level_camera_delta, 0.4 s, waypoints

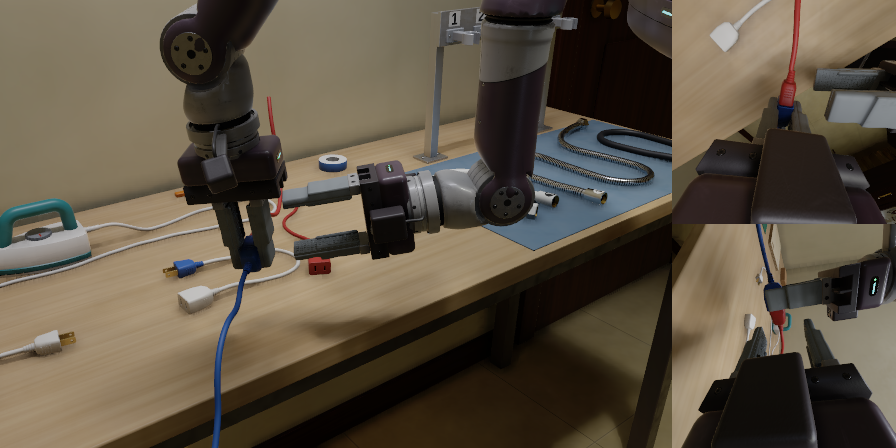R -43 312 655, -99 16 -4, -16 -99 -6, 55. L -91 327 618, 13 99 6, 99 -12 -11, 20. Camera 1224, 0 43 90, 100 1 0

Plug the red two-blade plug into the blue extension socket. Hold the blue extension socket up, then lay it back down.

R540486502500500500500 L477566503498499513480
